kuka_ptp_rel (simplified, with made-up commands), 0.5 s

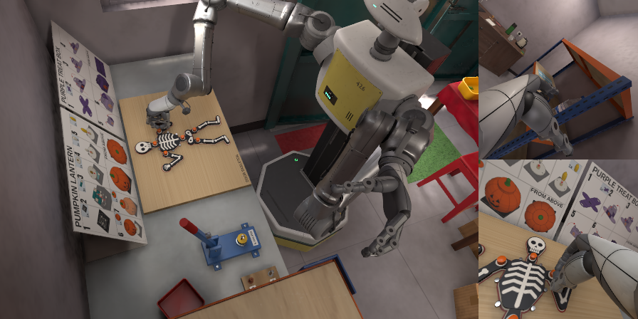R joints 79 70 -111 111 30 -53 120, 674 -342 49, 9 8 -99, 90 -44 5, 0, tips 18 42 123, 19 57 124, 7 47 80, -11 43 71. L joints 64 18 12 136 -24 -115 91, 555 378 575, 99 -14 -3, -14 -99 7, 104, tips 9 10 133, 25 -112 135, 7 -113 135, -11 -113 131. Torso joints 689. Base. Camera 899 434 1108, -34 -40 -85, -85 51 11

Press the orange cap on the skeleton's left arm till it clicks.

R: PTP_REL {A1 -1.27, A2 -0.63, A3 0.19, A4 -0.94, A5 -1.10, A6 0.36, A7 0.59}
R: SET_thumb({thumb_x 0.5, thumb_y 2.9, thumb_z -1.8})
R: SET_index({index_x 1.0, index_y -2.5, index_z -1.7})
R: SET_middle({middle_x 0.1, middle_y -0.1, middle_z -4.2})
R: SET_ring({ring_x 0.0, ring_y 0.0, ring_z -3.1})
